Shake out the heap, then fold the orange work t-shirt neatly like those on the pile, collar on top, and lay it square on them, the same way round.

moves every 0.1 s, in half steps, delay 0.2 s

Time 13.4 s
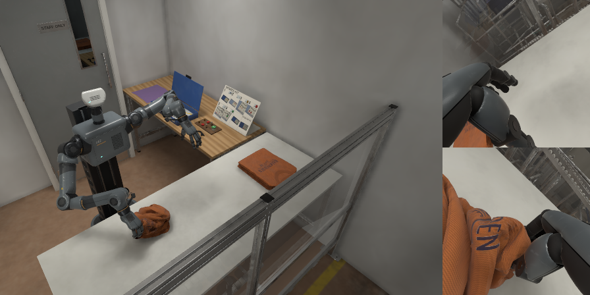C538 R392826494500600500574501433000t519543620i525559625m506559626r487552621e291809530 L456760606500600500426500567096t517513622i529394623m506393625r482393621e416739708

R513410510491500489500
R513410510491500489500
R515412509489500490500t503525488r500499500
R516412511489500490500
R514410511491498489500m500486493e523470483
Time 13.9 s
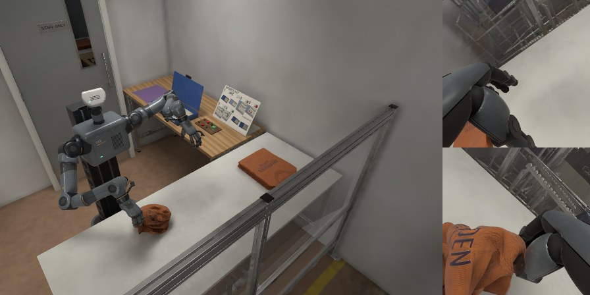C538 R396803497508599493574489433000t519543621i525559625m506558626r487551621e297803527 L455760606500600500426500567096t517513622i529394623m506393625r482393621e416739708

R513412510491498489500t503525487i498478490e523468483
R513412510491500489500r500499500e528468485
R513412510491500489500e531468486
R516410511491500489500m500485493e532466488
R514412511491500489500e532462488
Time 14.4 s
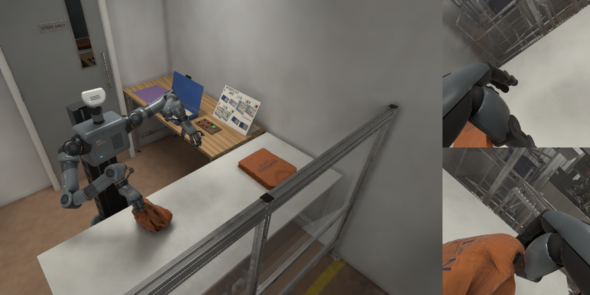C538 R400779499518597484572476435000t519543621i525559625m506559626r487550621e305795523 L455760606500600500426500567096t517513622i529394623m506393625r482393621e416739708

R514412511491500489500
R513412510489500490500
R513412510488500488500
R516412511490500487500
R516412511491500489500
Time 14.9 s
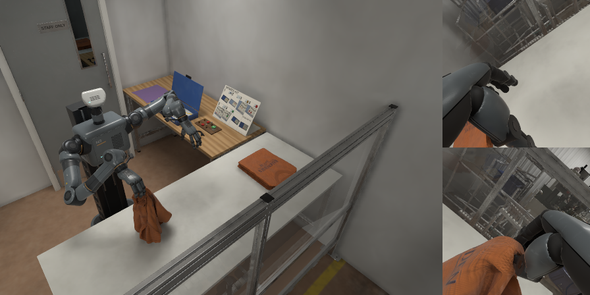C538 R405755502527593475569463438000t519543621i525559625m506559627r487549621e313785520 L456760606500600500426500567096t517513622i529394623m506393625r482393621e417739708

R513412510491500489500
R513412510490500487500
R513412510490500487500
R514412511489500490500
R513418510491500489500
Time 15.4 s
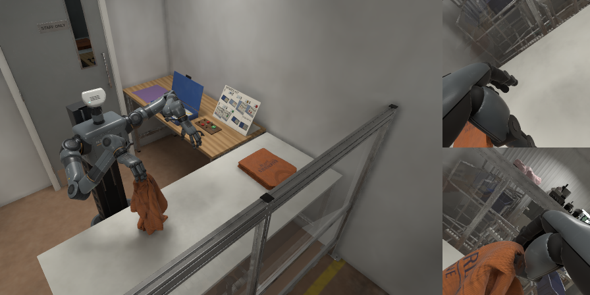C538 R409731504537587467564450442000t519543621i525559625m506559627r487549621e322772520 L456760606500600500426500567096t517513622i529394623m506393625r482393621e417739708

R508448508494500492500
hold
R499498498
hold
hold
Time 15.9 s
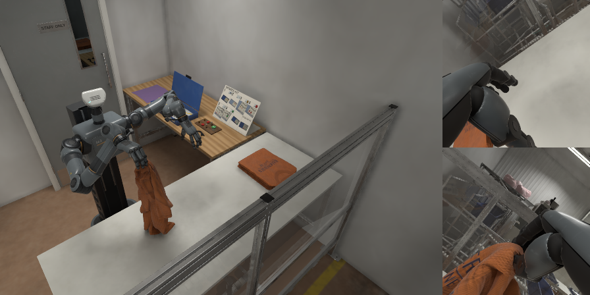C538 R411718506542582462561443445000t519543621i525559625m506559627r487549621e325765520 L456760607500600500426500567096t517513622i529394623m506393625r482393621e417739708

hold
hold
hold
hold
hold
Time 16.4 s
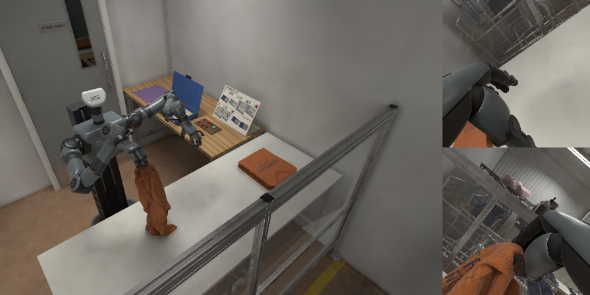C538 R411718505542582462561443445000t519543621i525559625m506559627r487549621e325765520 L456760606500600500426500567096t517513622i529394623m506393625r482393621e417739708

hold
hold
hold
hold
hold
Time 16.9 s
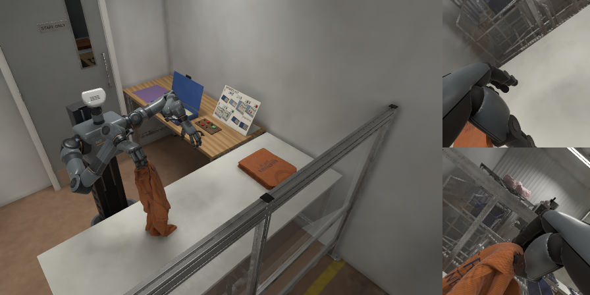C538 R411718505542582462561443445000t519543621i525559625m506559627r487549621e325765520 L456760606500600500426500567096t517513622i529394623m506393625r482393621e417739708

L500498500
R501490502e497488497 L500492500e500490500
R500482500e497478497 L498482501e498480501
R498472501e497472499 L498474501e498472501
R496466502e500468500 L498466501e500468500
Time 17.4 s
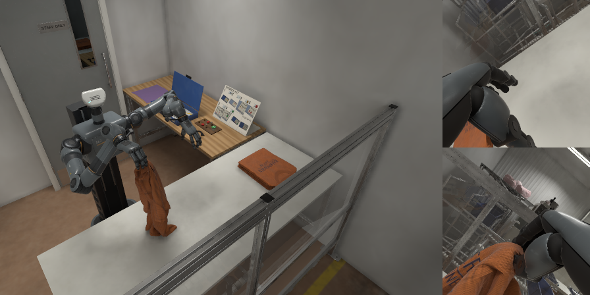C538 R411717505542582462561443445000t519543621i525559625m506559627r487549621e325764520 L456759606500600500426500567096t517513622i529394623m506393625r482393621e417739708

R498458501e500460500 L500458500e502464499
R501454502e503454501 L500454500e504462498
R501448502e503450501 L500450500e504458498
R498450501e503452501 L498452501e500454500
R498454501e500454500 L498454501e500456500
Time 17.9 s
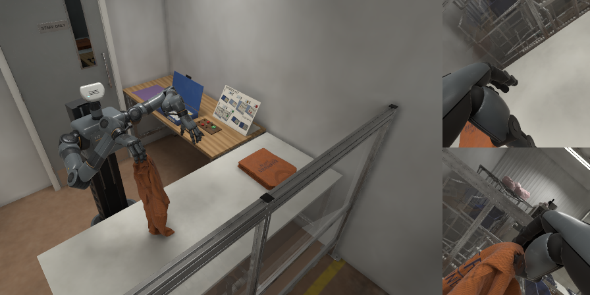C538 R411707505542582462561443445000t519543621i525559625m506559627r487549621e325755520 L456749606500600500426500567096t517513622i529394623m506393625r482393621e417730708

R498456501e500456500 L500456500e500456500
R500454500e500454500 L500454500e500456500
R500454500e500454500 L500454500e500456500
R498458501e500458500 L500458500e498456501
R498460501e500462500 L498460501e498460501
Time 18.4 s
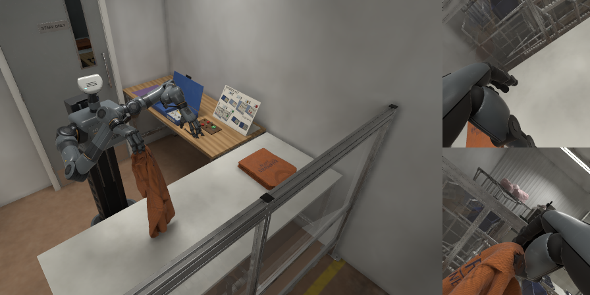C538 R411693505542582462561443445000t519543621i525559625m506559627r487549621e325740520 L456736606500600500426500567096t517513622i529394623m506393625r482393621e417715707

R498460501e501462502 L499462503e500464500
R500456500e501458502 L500458500e502462499
R500458500e500458500 L500458500e500456500
R500460500e500460500 L500460500e498456501
R498462501e500460500 L498462501e498460501
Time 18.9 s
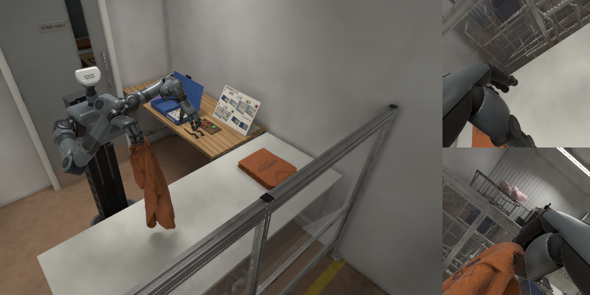C538 R411682505542582462561443445000t519543621i525559625m506559627r487549621e325729520 L456724606500600500426500567096t517513622i529394623m506393625r482393621e417705707

R498460501e500460500 L498460501e500462500
R498460501e500460500 L498462501e500460500
R498458501e500458500 L500458500e500458500
R499456503e500456500 L500456500e500460500
R498456501e502458499 L500458500e500462500
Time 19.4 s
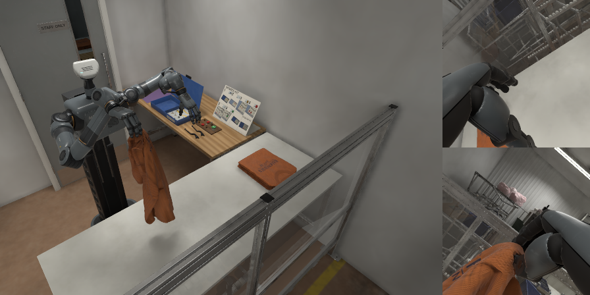C538 R411673505542582462561443445000t519543621i525559625m506559627r487549621e325720520 L455715606500600500426500567096t517513622i529394623m506393625r482393621e417696708

R500464500e500464500 L498466501e500464500
R500464500e500464500 L498464501e501462502
R500458500e500458500 L500460500e500458500
R498456501e500458500 L500458500e500458500
R498458501e500460500 L498458501e500458500
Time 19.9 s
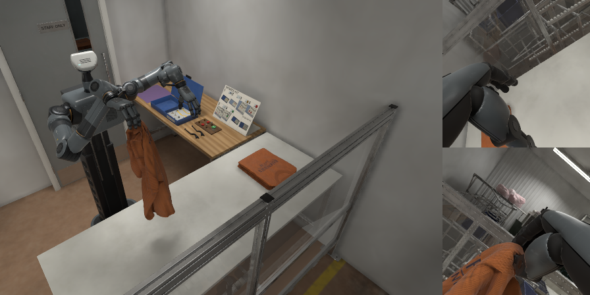C538 R411661505542582462561443445000t519543621i525559625m506559627r487549621e325708520 L455703606500600500426500567096t517513622i529394623m506393625r482393621e417683707

R498458501e500458500 L498458501e500456500
R498456501e500456500 L500454500e500454500
R498454501e500456500 L500456500e498454501
R500458500e500458500 L500460500e498458501
R500466500e500464500 L499466503e499462503
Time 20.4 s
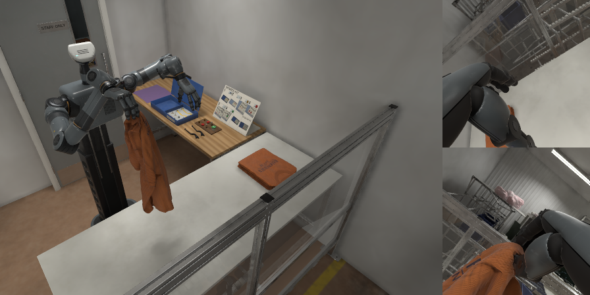C538 R411650505542582462561443445000t519543621i525559625m506559627r487549621e325696520 L456692606500600500426500567096t517513622i529394623m506393625r482393621e417671708

R499474503e497472499 L499474503e497464503
R499484503 L498484501e497474503
R500492500 Le498488501
hold
hold
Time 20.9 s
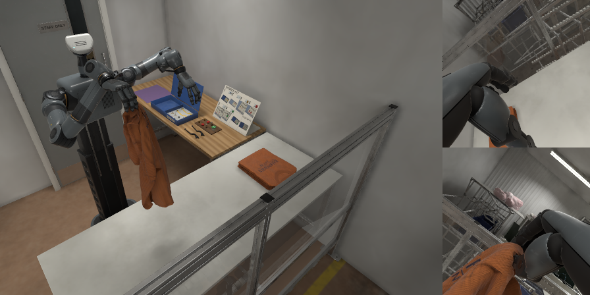C538 R411643506542582462561443445000t519543621i525559625m506559627r487549621e324690520 L455685607500600500426500567096t517513622i529394623m506393625r482393621e416664708

hold
L500498500
hold
hold
hold
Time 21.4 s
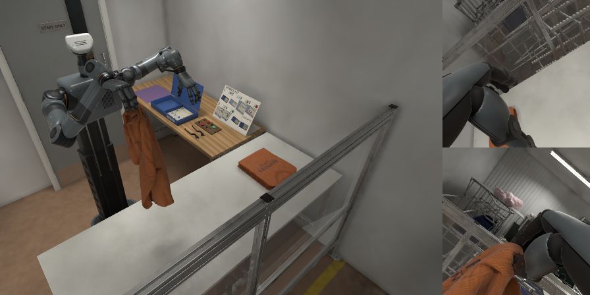C538 R411643505542582462561443445000t519543621i525559625m506559627r487549621e324690520 L456685606500600500426500567096t517513622i529394623m506393625r482393621e416664708

R498498501
hold
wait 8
L503504501492510501500
L506510499483522501500
L506510499478526501500
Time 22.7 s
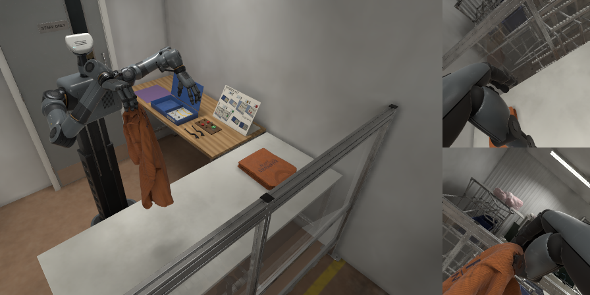C538 R411643505542582462561443445000t519543621i525559625m506559627r487549621e324690520 L456685606500600500426500567096t517513622i529394623m506393625r482393621e416664708

L504510498477526502500
L505510498477524502500
L508512499477524502500
L510510498478524501500
L510510498478524501500
